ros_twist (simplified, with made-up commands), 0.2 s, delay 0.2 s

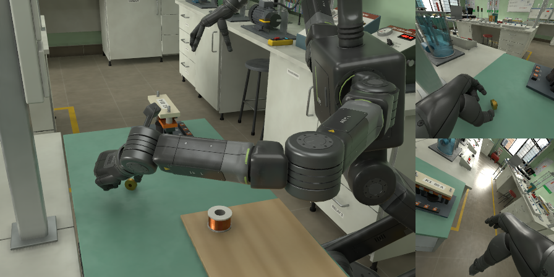R 415 -285 219, 0 0 -100, 100 0 0, 96, tips 15 -12 123, 21 106 124, 4 106 125, -13 107 122, -28 104 102. L 613 264 50, -16 -59 -79, -96 27 0, 24, tips 16 -20 124, 15 -74 125, 6 -44 74, -10 -40 66, -22 -39 59. Base. Camera 436 1139 556, -1 -91 -42, -100 0 2

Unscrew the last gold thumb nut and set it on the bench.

right_twist: {linear: {x: 0.000, y: 0.000, z: 0.000}, angular: {x: 0.00, y: 0.00, z: 0.00}}
right_gripper: {position: 0.096}
right_thumb: {thumb_x: 0.000, thumb_y: 0.000, thumb_z: 0.000}
right_index: {index_x: 0.000, index_y: 0.000, index_z: 0.000}
right_middle: {middle_x: 0.000, middle_y: 0.000, middle_z: 0.000}
right_ring: {ring_x: 0.000, ring_y: 0.000, ring_z: 0.000}
right_little: {little_x: 0.000, little_y: 0.000, little_z: 0.000}
left_twist: {linear: {x: -0.004, y: -0.016, z: -0.031}, angular: {x: -0.08, y: 0.03, z: 0.00}}
left_gripper: {position: 0.024}
left_thumb: {thumb_x: 0.000, thumb_y: 0.000, thumb_z: 0.000}
left_index: {index_x: 0.000, index_y: 0.000, index_z: 0.000}
left_middle: {middle_x: 0.000, middle_y: 0.000, middle_z: 0.000}
left_ring: {ring_x: 0.000, ring_y: 0.000, ring_z: 0.000}
left_little: {little_x: 0.000, little_y: 0.000, little_z: 0.000}
cmd_vel: {linear: {x: 0.000, y: 0.000}, angular: {z: 0.00}}
